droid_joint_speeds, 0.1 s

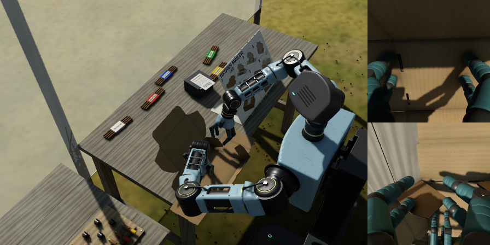R joints 85 45 -111 99 88 -51 -127, 475 -143 66, 8 26 -96, -100 1 -8, 40, tips 19 -28 131, 19 28 131, -19 30 131, -19 -30 131. L joints 66 25 -96 88 68 -74 157, 444 70 15, 1 0 -100, 0 -100 0, 100, tips 19 57 131, 19 -59 131, -19 -59 131, -19 58 131. Torso joints 729. Base. Camera -125 867 1495, 42 -52 -75, -81 -58 -6

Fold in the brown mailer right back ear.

[-0.17, -0.17, 0.09, -0.17, 0.08, 0.17, -0.05, 0.65, 0.000, 0.000, 0.000, 0.000, 0.000, 0.000, 0.000, 0.000, 0.000, 0.000, 0.000, 0.000, 0.00, -0.01, 0.00, 0.00, 0.00, -0.01, 0.01, 0.13, 0.000, 0.000, 0.000, 0.000, 0.000, 0.000, 0.000, 0.000, 0.000, 0.000, 0.000, 0.000, 0.000, 0.000, 0.000, 0.00]
